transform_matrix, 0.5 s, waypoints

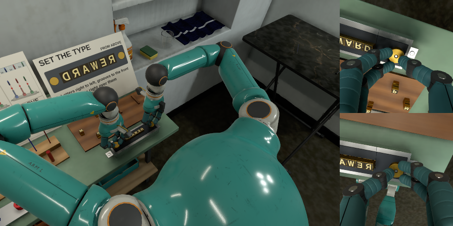R 405 -89 815, 0 4 -100, 23 -97 -4, 6, tips 0 -12 146, 12 11 147, -12 12 147. L 406 74 813, 1 -4 -100, -25 97 -4, 6, tips 0 11 143, 12 -14 147, -12 -9 147. Base. Camera -26 274 1540, 44 -47 -76, -64 -76 10
right matrix: 0.973 0.232 0.002 0.405 0.231 -0.972 0.041 -0.089 0.011 -0.039 -0.999 0.815; gripper: 0.006; thumb: 0.000 -0.012 0.146; index: 0.012 0.011 0.147; middle: -0.012 0.012 0.147
left matrix: -0.970 -0.245 0.006 0.406 -0.245 0.969 -0.042 0.074 0.005 -0.042 -0.999 0.813; gripper: 0.006; thumb: 0.000 0.011 0.143; index: 0.012 -0.014 0.147; middle: -0.012 -0.009 0.147
base: 0.000 0.000 0.000

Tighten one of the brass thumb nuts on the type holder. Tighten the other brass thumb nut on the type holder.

right matrix: 0.957 0.288 -0.008 0.404 0.288 -0.956 0.048 -0.088 0.006 -0.048 -0.999 0.818; gripper: 0.000; thumb: 0.000 -0.005 0.142; index: 0.012 0.007 0.144; middle: -0.012 0.007 0.144
left matrix: -0.957 -0.291 -0.001 0.404 -0.290 0.956 -0.045 0.074 0.014 -0.042 -0.999 0.814; gripper: 0.000; thumb: 0.000 0.009 0.142; index: 0.012 -0.008 0.144; middle: -0.012 -0.007 0.144
